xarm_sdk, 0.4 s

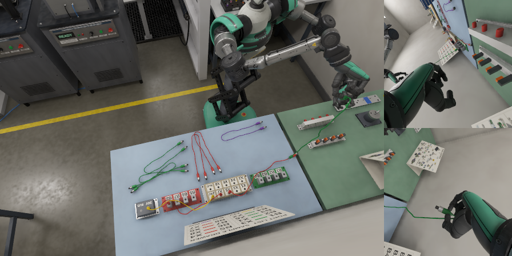R 627 -240 1420, 48 -47 -74, 71 71 1, 1, tips 18 37 106, 18 61 107, 6 45 62, -10 43 56, -22 42 51. L 661 120 1059, 85 -49 -18, 50 87 1, 15, tips 17 -26 106, 18 -67 107, 6 -43 74, -10 -40 66, -21 -39 60. Base. Camera 636 -903 2021, -38 27 -88, 62 78 -3
right.set_servo_cartesian([626.8, -240.4, 1420.4, 179.4, 42.0, 134.5])
right.set_gripper_position(7)
right.move_thumb(18.3, 37.3, 105.6)
right.move_index(18.0, 61.0, 107.1)
right.move_middle(6.4, 45.2, 62.2)
right.move_ring(-10.0, 43.3, 55.7)
right.move_little(-21.8, 41.8, 51.0)
left.set_servo_cartesian([660.8, 119.5, 1059.1, 176.9, 79.8, 147.0])
left.set_gripper_position(128)
left.move_thumb(17.5, -25.9, 106.5)
left.move_index(17.5, -67.4, 107.3)
left.move_middle(6.2, -43.4, 74.4)
left.move_ring(-9.7, -40.3, 66.4)
left.move_little(-21.2, -39.0, 59.7)
base.move(0.0, 0.0, 0.0)

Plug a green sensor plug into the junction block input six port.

right.set_servo_cartesian([626.7, -240.4, 1420.5, 179.3, 42.0, 134.5])
right.set_gripper_position(0)
right.move_thumb(18.7, 48.3, 99.6)
right.move_index(19.8, 50.9, 101.9)
right.move_ring(-10.2, 43.6, 55.4)
right.move_little(-21.4, 41.3, 51.6)
left.set_servo_cartesian([660.9, 119.6, 1058.9, 177.0, 79.8, 147.0])
left.set_gripper_position(132)
left.move_index(17.2, -68.2, 107.4)
left.move_middle(6.1, -43.4, 74.9)
left.move_ring(-9.7, -40.4, 66.5)
left.move_little(-21.0, -39.2, 60.0)
